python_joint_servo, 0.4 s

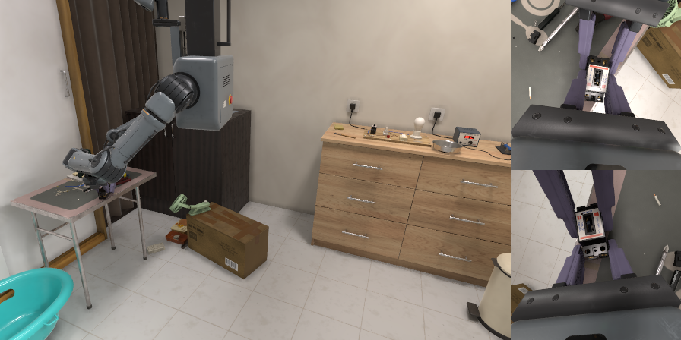R joints 59 17 -90 51 -50 21 -160, 523 -30 18, -11 63 -77, 99 17 0, 39. L joints 38 20 -52 71 -58 -20 -152, 517 10 43, 11 -56 -82, -98 -20 0, 31. Torso joints 315. Base. Camera -369 1296 733, 11 -92 -38, -99 -13 3
right.servo_j([1.023, 0.302, -1.564, 0.884, -0.878, 0.358, -2.798])
right.gripper.move(0.039)
left.servo_j([0.664, 0.347, -0.915, 1.238, -1.018, -0.352, -2.656])
left.gripper.move(0.031)
torso.move(0.315)
base.move(0.000, 0.000, 0.000)

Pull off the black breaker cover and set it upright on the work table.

right.servo_j([1.023, 0.301, -1.564, 0.881, -0.877, 0.359, -2.800])
left.servo_j([0.673, 0.361, -0.864, 1.327, -1.104, -0.392, -2.579])
left.gripper.move(0.000)
